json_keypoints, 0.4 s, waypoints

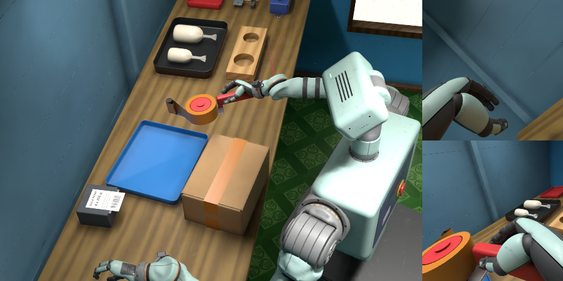R 595 -312 221, 54 70 -47, 79 -61 0, 17, tips 11 23 105, 15 53 105, 3 52 105. L 537 431 176, 63 32 -71, -63 -32 -71, 24, tips 12 -21 104, 18 -58 105, 3 -57 106. Base. Camera -202 913 1585, 39 -55 -73, -85 -53 -5
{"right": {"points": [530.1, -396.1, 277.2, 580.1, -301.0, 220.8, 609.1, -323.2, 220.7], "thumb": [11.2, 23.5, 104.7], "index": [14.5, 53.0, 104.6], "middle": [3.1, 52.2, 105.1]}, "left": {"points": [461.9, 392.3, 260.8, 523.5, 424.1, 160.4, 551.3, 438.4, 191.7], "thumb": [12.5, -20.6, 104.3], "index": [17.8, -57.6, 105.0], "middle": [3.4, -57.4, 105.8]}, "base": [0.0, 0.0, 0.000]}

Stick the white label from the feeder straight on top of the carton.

{"right": {"points": [529.1, -397.5, 278.1, 585.2, -306.9, 221.8, 602.2, -320.0, 221.8], "thumb": [20.2, 52.5, 92.5], "index": [16.6, 34.5, 96.6], "middle": [4.1, 44.5, 101.9]}, "left": {"points": [460.9, 391.8, 262.1, 522.4, 423.0, 161.4, 550.6, 437.1, 192.8], "thumb": [11.9, -20.2, 104.6], "middle": [3.5, -57.5, 105.7]}, "base": [18.9, -42.2, -0.222]}
